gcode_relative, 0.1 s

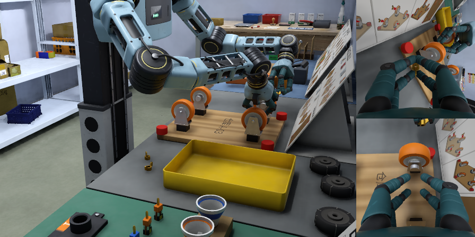R 466 11 935, 1 64 -77, 100 -2 0, 19, tips 18 -17 131, 19 17 131, -19 17 131, -19 -18 131. L 494 191 941, -2 -78 -63, -39 -57 72, 0, tips 19 4 130, 19 -5 129, -19 -7 130, -19 8 130. Base. Camera 658 -1171 1316, -35 87 -34, 93 37 -1

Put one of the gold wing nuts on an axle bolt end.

T1 G91 G1 X0.0 Y0.0 Z0.0 A0.0 B0.0 C0.0 S18.5
T2 G91 G1 X-6.5 Y3.1 Z-1.9 A-6.4 B2.9 C1.0 S0.0
